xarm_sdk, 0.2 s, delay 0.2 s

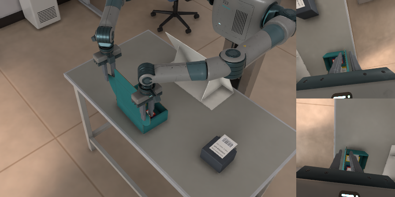R 730 -283 192, 0 0 -100, -99 14 0, 30. L 775 27 193, -1 0 -100, 99 -15 -1, 30. Base. Camera 1396 643 1285, -48 -47 -75, -71 71 1
right.set_servo_cartesian([729.7, -283.5, 192.0, 179.7, -0.1, -98.3])
right.set_gripper_position(200)
left.set_servo_cartesian([775.2, 26.7, 192.9, -179.6, 0.0, 81.5])
left.set_gripper_position(197)
base.move(0.0, 0.0, 0.0)

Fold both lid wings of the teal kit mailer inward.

right.set_servo_cartesian([728.7, -283.6, 187.7, 179.8, -0.1, -98.3])
right.set_gripper_position(1)
left.set_servo_cartesian([773.9, 26.7, 189.2, -179.6, -0.1, 81.5])
left.set_gripper_position(0)
base.move(0.1, 0.0, 0.0)
